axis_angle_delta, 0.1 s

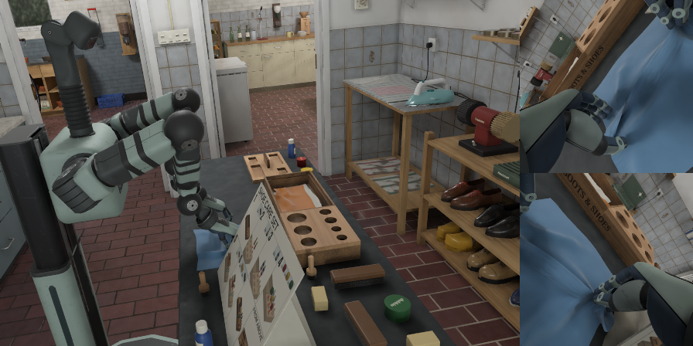R 418 -126 36, 1 0 -100, 100 -2 1, 0, tips 14 36 105, 19 45 106, 2 40 104, -10 38 102. L 397 44 23, 1 0 -100, -100 3 -1, 42, tips 12 -12 105, 18 -67 106, 3 -67 105, -11 -67 102. Base. Camera 359 -1210 728, 14 91 -39, 98 -19 -8

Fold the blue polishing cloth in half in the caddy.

right position: 0.0 0.0 0.0; thumb: 0.3 3.4 -2.0; index: -0.4 -2.3 -1.2; middle: 0.2 -0.7 -0.4; ring: 0.0 0.1 0.0
left position: 0.1 0.0 -0.4; gripper: 4.2; thumb: 0.0 0.0 0.0; index: 0.0 0.0 0.0; middle: 0.0 0.0 0.0; ring: 0.0 0.0 0.0
base: 0.0 0.0 0.0
